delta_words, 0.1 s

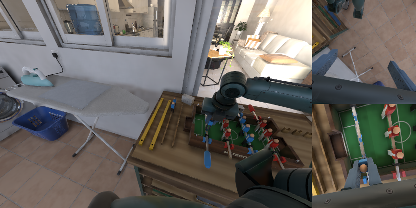R 236 357 338, 8 97 24, 95 0 -31, 16. L -303 89 47, 0 100 0, -93 0 -38, 110. Base. Head -22 38. Camera 483, 0 61 79, 100 0 0

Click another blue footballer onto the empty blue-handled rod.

R down 21 close 16 L right 0 B500500500 E501500
